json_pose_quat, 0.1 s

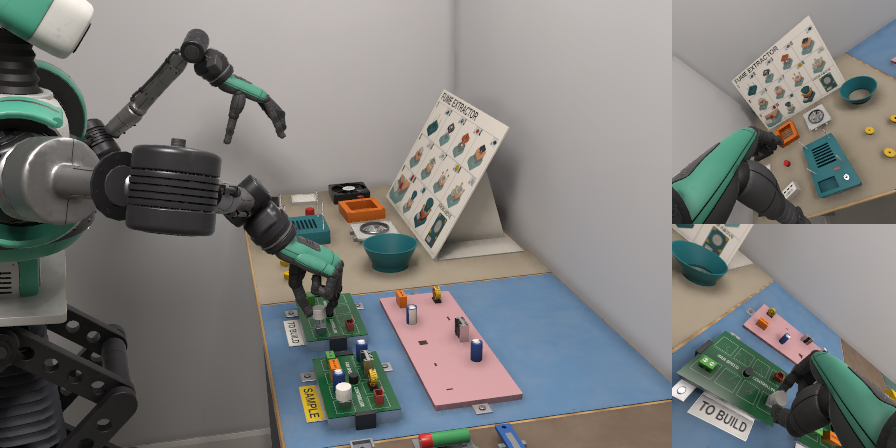R 452 -184 66, 0 -1 -100, 98 -19 0, 8, tips 15 30 124, 15 61 125, 7 45 63, -10 42 56, -22 41 51. L 478 332 233, 0 0 -100, -100 0 0, 96, tips 15 12 123, 21 -106 124, 4 -106 125, -13 -107 122, -28 -104 102. Base. Camera 141 -1266 622, 28 89 -35, 95 -32 -4
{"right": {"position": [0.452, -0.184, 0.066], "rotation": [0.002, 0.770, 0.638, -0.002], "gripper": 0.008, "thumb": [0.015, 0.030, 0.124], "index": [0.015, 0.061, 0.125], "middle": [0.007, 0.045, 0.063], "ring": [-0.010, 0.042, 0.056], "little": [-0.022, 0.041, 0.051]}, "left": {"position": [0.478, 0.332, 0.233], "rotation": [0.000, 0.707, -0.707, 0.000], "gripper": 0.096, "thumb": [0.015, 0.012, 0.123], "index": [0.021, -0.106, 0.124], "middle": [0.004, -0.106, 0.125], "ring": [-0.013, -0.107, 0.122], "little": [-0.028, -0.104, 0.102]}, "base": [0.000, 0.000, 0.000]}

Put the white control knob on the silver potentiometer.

{"right": {"position": [0.453, -0.184, 0.066], "rotation": [-0.002, 0.770, 0.638, -0.006], "gripper": 0.000, "thumb": [0.016, 0.040, 0.120], "index": [0.016, 0.052, 0.122], "ring": [-0.011, 0.042, 0.056], "little": [-0.021, 0.041, 0.051]}}
